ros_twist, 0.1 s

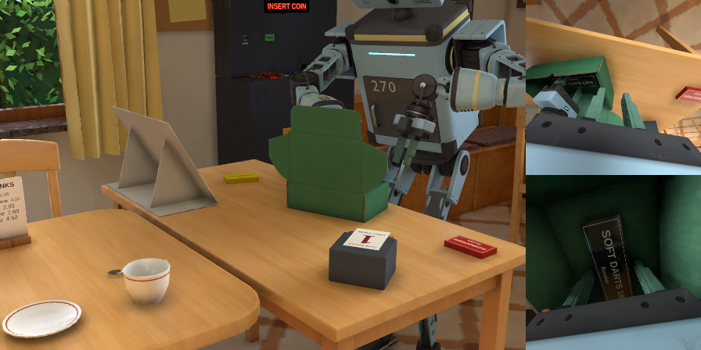R 516 66 19, -1 0 -100, 99 14 -1, 70. L 427 216 152, 35 -10 -93, 24 97 -1, 30. Base. Camera 1853 1040 541, -70 -67 -26, -69 73 -1

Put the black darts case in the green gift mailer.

right_twist: {linear: {x: 0.000, y: 0.000, z: 0.000}, angular: {x: 0.00, y: 0.00, z: 0.00}}
right_gripper: {position: 0.070}
left_twist: {linear: {x: 0.000, y: 0.000, z: 0.000}, angular: {x: 0.00, y: 0.00, z: 0.00}}
left_gripper: {position: 0.030}
cmd_vel: {linear: {x: 0.000, y: 0.000}, angular: {z: 0.00}}
